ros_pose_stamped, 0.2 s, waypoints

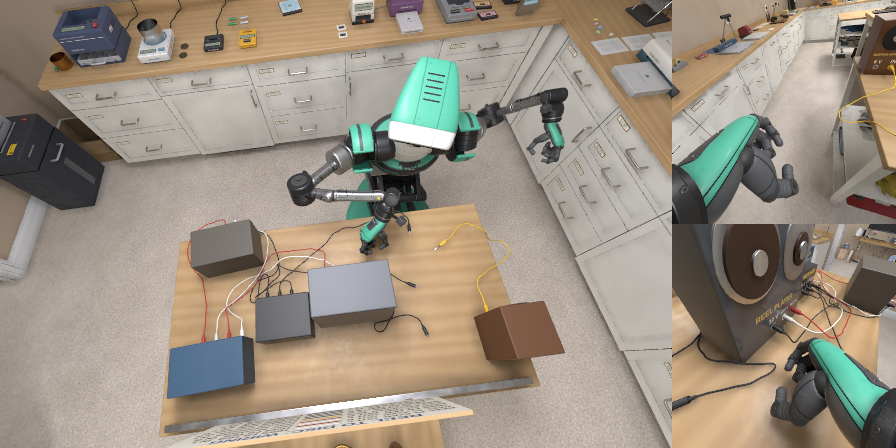R 520 -200 57, 44 18 -88, 28 -96 -6, 15, tips 17 26 107, 17 68 108, 6 43 74, -10 40 66, -22 39 60. L 250 455 136, 26 -39 -88, -82 -57 1, 18, tips 17 -24 107, 17 -69 108, 6 -43 74, -10 -40 66, -21 -39 60. Base. Camera 887 -331 1110, -43 0 -90, 10 99 -5
right_pose: {position: {x: 0.5202, y: -0.1998, z: 0.0571}, orientation: {x: -0.961, y: -0.128, z: -0.235, w: 0.063}}
right_gripper: {position: 0.0145}
right_thumb: {thumb_x: 0.0168, thumb_y: 0.0260, thumb_z: 0.1066}
right_index: {index_x: 0.0173, index_y: 0.0677, index_z: 0.1079}
right_middle: {middle_x: 0.0064, middle_y: 0.0433, middle_z: 0.0740}
right_ring: {ring_x: -0.0103, ring_y: 0.0402, ring_z: 0.0662}
right_little: {little_x: -0.0217, little_y: 0.0388, little_z: 0.0598}
left_pose: {position: {x: 0.2502, y: 0.4548, z: 0.1363}, orientation: {x: 0.860, y: -0.450, z: 0.211, w: 0.115}}
left_gripper: {position: 0.0175}
left_thumb: {thumb_x: 0.0172, thumb_y: -0.0238, thumb_z: 0.1069}
left_index: {index_x: 0.0170, index_y: -0.0693, index_z: 0.1079}
left_middle: {middle_x: 0.0064, middle_y: -0.0433, middle_z: 0.0739}
left_ring: {ring_x: -0.0096, ring_y: -0.0400, ring_z: 0.0659}
left_little: {little_x: -0.0214, little_y: -0.0389, little_z: 0.0596}
base: {forward: 0.0000, left: 0.0000, turn_left: 0.000}

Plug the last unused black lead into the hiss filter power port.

right_pose: {position: {x: 0.5195, y: -0.2007, z: 0.0574}, orientation: {x: -0.961, y: -0.127, z: -0.236, w: 0.064}}
right_gripper: {position: 0.0148}
right_thumb: {thumb_x: 0.0168, thumb_y: 0.0259, thumb_z: 0.1066}
right_index: {index_x: 0.0174, index_y: 0.0676, index_z: 0.1079}
right_middle: {middle_x: 0.0064, middle_y: 0.0432, middle_z: 0.0740}
right_ring: {ring_x: -0.0104, ring_y: 0.0400, ring_z: 0.0655}
right_little: {little_x: -0.0214, little_y: 0.0388, little_z: 0.0597}
left_pose: {position: {x: 0.2494, y: 0.4539, z: 0.1370}, orientation: {x: 0.860, y: -0.450, z: 0.211, w: 0.114}}
left_gripper: {position: 0.0174}
left_thumb: {thumb_x: 0.0166, thumb_y: -0.0232, thumb_z: 0.1068}
left_index: {index_x: 0.0172, index_y: -0.0699, index_z: 0.1083}
left_middle: {middle_x: 0.0064, middle_y: -0.0434, middle_z: 0.0740}
left_ring: {ring_x: -0.0097, ring_y: -0.0400, ring_z: 0.0660}
left_little: {little_x: -0.0213, little_y: -0.0389, little_z: 0.0597}
base: {forward: 0.0147, left: 0.0333, turn_left: 0.000}
